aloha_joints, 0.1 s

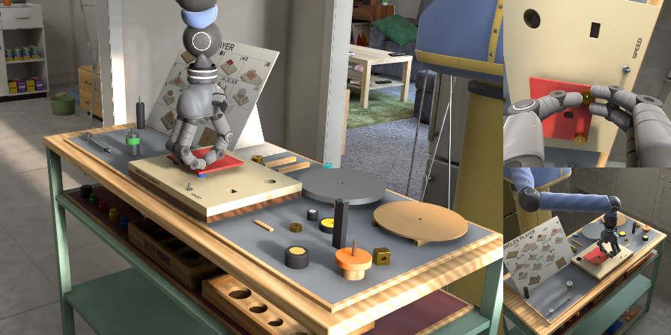R joints 82 34 -92 88 -84 -7 139, 828 -198 76, 0 -1 -100, 100 7 0, 11, tips 0 -19 159, 15 14 160, -15 14 160. Torso joints 812. Base. Camera 1512 808 500, -60 -73 -33, -78 62 3
[1.434, 0.593, -1.603, 1.528, -1.464, -0.122, 2.427, 0.07, 0.000, -0.019, 0.159, 0.015, 0.014, 0.160, -0.015, 0.014, 0.160, 0.812, 0.000, 0.000, 0.000]

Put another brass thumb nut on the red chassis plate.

[1.430, 0.594, -1.597, 1.529, -1.467, -0.123, 2.665, 0.00, 0.000, -0.011, 0.155, 0.015, 0.006, 0.155, -0.015, 0.006, 0.156, 0.811, 0.000, 0.000, 0.000]
